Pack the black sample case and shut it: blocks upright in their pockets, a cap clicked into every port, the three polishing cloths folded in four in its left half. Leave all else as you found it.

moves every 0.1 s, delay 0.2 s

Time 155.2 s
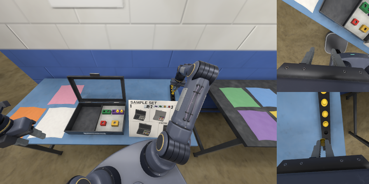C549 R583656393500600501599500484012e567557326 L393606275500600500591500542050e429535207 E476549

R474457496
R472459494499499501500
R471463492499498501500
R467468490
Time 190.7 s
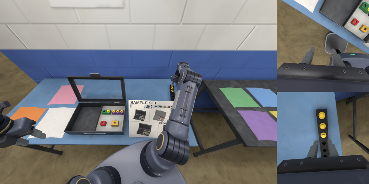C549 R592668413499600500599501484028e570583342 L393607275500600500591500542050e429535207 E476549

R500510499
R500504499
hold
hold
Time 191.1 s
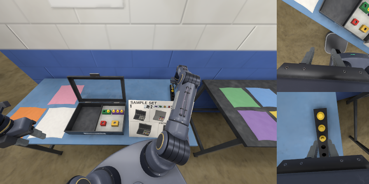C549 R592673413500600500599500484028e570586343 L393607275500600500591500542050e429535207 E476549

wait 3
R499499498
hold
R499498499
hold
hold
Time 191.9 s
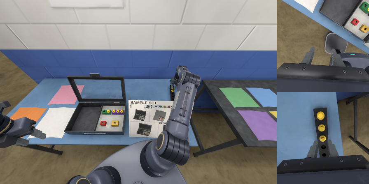C549 R592673413500600500599500484028e570586343 L393607275500600500591500542050e429535207 E476549

R499501499
R499503498
R499506498
R500509498
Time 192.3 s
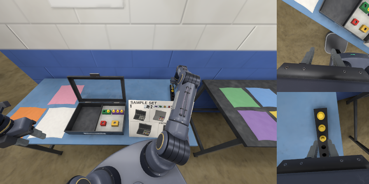C549 R592674413500600500599500484028e570586343 L393607275500600500591500542050e429535207 E476549

R500511499
R499510499
R499508499
R500507499
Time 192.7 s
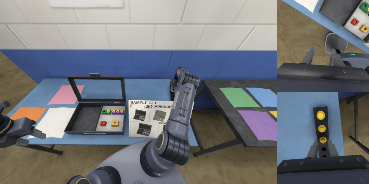C549 R592678413500600500599500484028e570588344 L393607275500600500591500542050e429535207 E476549

R500504499
R500502499
hold
hold
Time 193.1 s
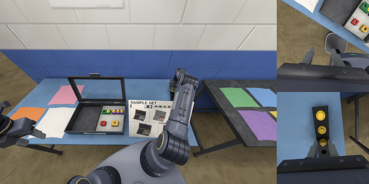C549 R592681413500600500599500484028e570590344 L393607275500600500591500542050e429535207 E476549

R499499499
hold
R500499499500500500472
hold
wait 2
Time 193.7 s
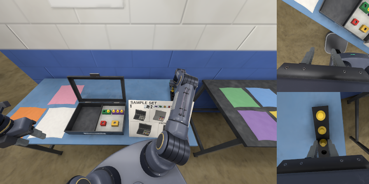C549 R592681413500600500599500484028e570590344 L393607275500600500591500542050e429535207 E476549

hold
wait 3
R499498499
R499496499
R500494499
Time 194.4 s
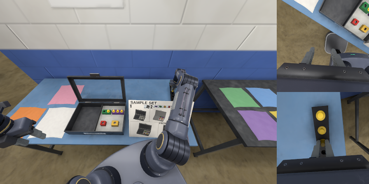C549 R592681413500600500599500484012e570590344 L393607275500600500591500542050e429535207 E476549

R500493498
R500491498
R499489499
R499485499
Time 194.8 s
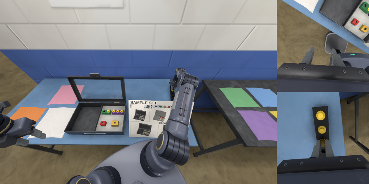C549 R592679413500600500599500484012e570588344 L393607275500600500591500542050e429535207 E476549

R499480499
R497474498
R494470497
R490466495
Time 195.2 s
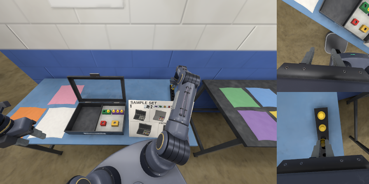C549 R591669412500600500599500484012e569584342 L393607275500600500591500542050e429535207 E476549

R485463493
R479460491500499500500
R475460489e492470485
R473460488e492471484
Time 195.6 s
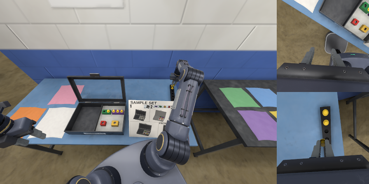C549 R585655410500600501599500484012e566572338 L393607275500600500591500542050e429535207 E476549

R473461488499499500500
R472461488
R471461487500499500500
R469466484500499500500
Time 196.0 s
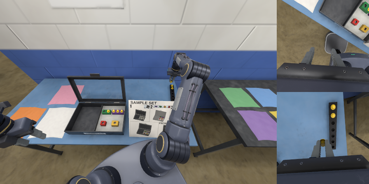C549 R573639406500600500599500485012e562560330 L393607275500600500591500542050e429535207 E476549

R467470482
R464476479500499500500
R461481477
R460486476499499501500
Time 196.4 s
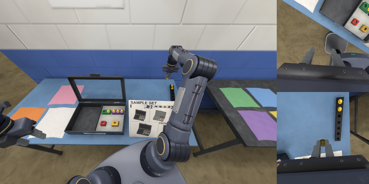C549 R559626398500600501599500487012e558550321 L393607275500600500591500542050e429535207 E476549

R459488475499499501500
R458488474500499500500
R458488474500499500500
R459488474
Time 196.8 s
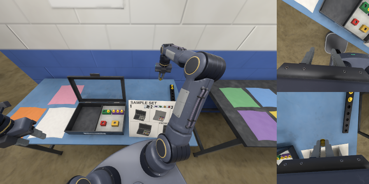C549 R541621388500600500599500488012e555543313 L393607275500600500591500542050e429535207 E476549

R460488474500499501500
R459488474500498500500
R458488474
R459489475499499500500
